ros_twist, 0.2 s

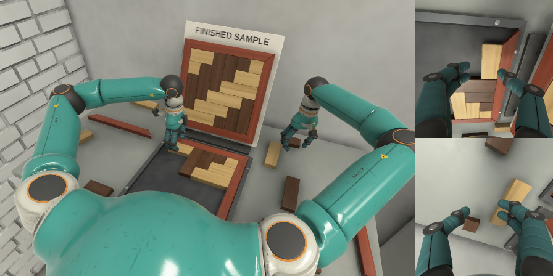R 569 -329 77, 0 0 -100, -29 96 -1, 49, tips 0 -34 145, 12 33 147, -12 33 147. L 494 97 73, 6 -1 -100, 98 -17 6, 48, tips 0 33 145, 12 -32 147, -12 -32 147. Base. Camera -137 -122 680, 74 13 -66, 20 -98 3

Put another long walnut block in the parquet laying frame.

right_twist: {linear: {x: 0.000, y: 0.000, z: 0.000}, angular: {x: 0.00, y: 0.00, z: 0.00}}
right_gripper: {position: 0.049}
right_thumb: {thumb_x: 0.000, thumb_y: 0.000, thumb_z: 0.000}
right_index: {index_x: 0.000, index_y: 0.000, index_z: 0.000}
right_middle: {middle_x: 0.000, middle_y: 0.000, middle_z: 0.000}
left_twist: {linear: {x: -0.022, y: 0.003, z: 0.009}, angular: {x: 0.05, y: 0.23, z: 0.00}}
left_gripper: {position: 0.049}
left_thumb: {thumb_x: 0.000, thumb_y: 0.000, thumb_z: 0.000}
left_index: {index_x: 0.000, index_y: 0.000, index_z: 0.000}
left_middle: {middle_x: 0.000, middle_y: 0.000, middle_z: 0.000}
cmd_vel: {linear: {x: 0.000, y: 0.000}, angular: {z: 0.00}}
